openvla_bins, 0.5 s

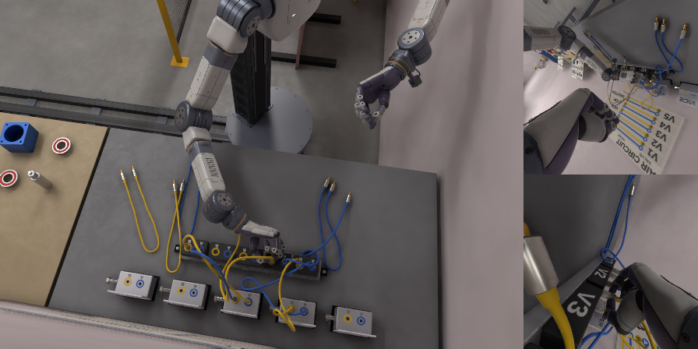R 32 250 1106, 27 96 -1, 96 -27 12, 1, tips 16 35 106, 19 57 108, 7 45 63, -10 43 56, -22 42 51. L 276 -130 974, -15 90 -41, 85 -10 -52, 0, tips 14 -46 122, 22 -51 126, 4 -49 125, -13 -51 122, -28 -53 109. Base. Camera 1184, -1 -38 -92

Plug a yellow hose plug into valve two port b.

127 130 132 128 128 128 0 128 128 127 128 129 129 128 128 128 128 128 128 128 128 128 128 128 128 128 128 128 1 128 128 128 128 128 128 128 128 128 128 128 128 128 128 128 128 128 128
